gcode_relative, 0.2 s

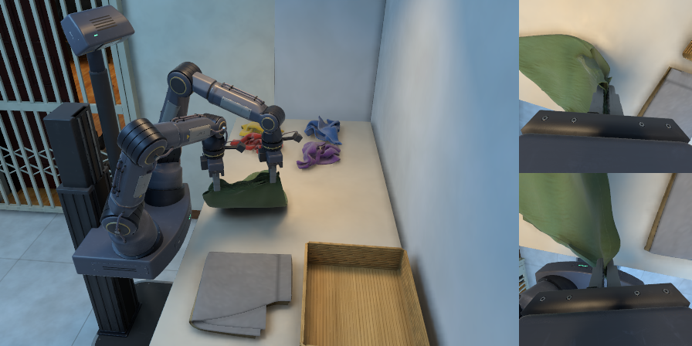R 307 -12 189, -1 3 -100, 29 -96 -3, 4. L 486 57 189, 0 3 -100, 29 -96 -3, 7. Base. Camera 595 -1192 973, -10 85 -52, 99 11 -1

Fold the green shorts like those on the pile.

T1 G91 G1 X1.8 Y0.1 Z17.5 A-0.7 B-0.1 C5.8 S0.0
T2 G91 G1 X-6.5 Y17.7 Z17.7 A-0.5 B0.0 C6.1 S4.6
